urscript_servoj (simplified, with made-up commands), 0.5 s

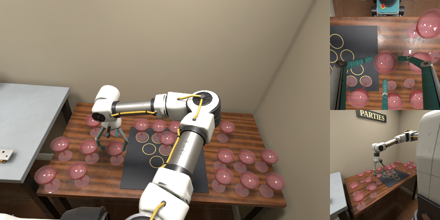R joints 101 28 -109 113 91 -73 24, 524 -35 896, 0 0 -100, 50 86 0, 88, tips 0 -50 199, 44 25 199, -44 25 199. Torso joints 355. Base. Camera -76 -215 1733, 71 -4 -70, 1 -100 7
servoj([1.7660, 0.4962, -1.9047, 1.9757, 1.5936, -1.2827, 0.4121])
rq_move(127)
set_thumb([0.000, -0.050, 0.199])
set_index([0.044, 0.025, 0.199])
set_middle([-0.044, 0.025, 0.199])
set_torso([0.355])
set_base([0.000, 0.000, 0.0000])

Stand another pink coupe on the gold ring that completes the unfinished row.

servoj([1.7031, 0.4885, -1.9367, 1.9555, 1.5246, -1.2447, 0.4177])
